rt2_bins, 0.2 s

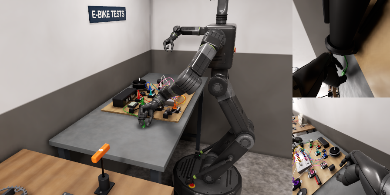R 428 -400 1114, -29 50 -82, 86 50 0, 12, tips 15 28 124, 15 66 125, 6 43 74, -10 40 66, -21 39 59. L 323 457 838, -14 73 -67, -98 -21 -2, 10, tips 15 -29 124, 15 -64 125, 6 -44 75, -10 -40 66, -22 -40 59. Base. Camera -111 1498 1421, 35 -87 -35, -93 -36 -2

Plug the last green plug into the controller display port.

0 128 128 128 128 128 128 222 128 128 128 128 128 128 128 128 128 128 128 128 128 128 128 128 128 125 128 128 128 226 128 128 128 128 128 128 128 128 128 128 128 128 128 128 128 128 128 128
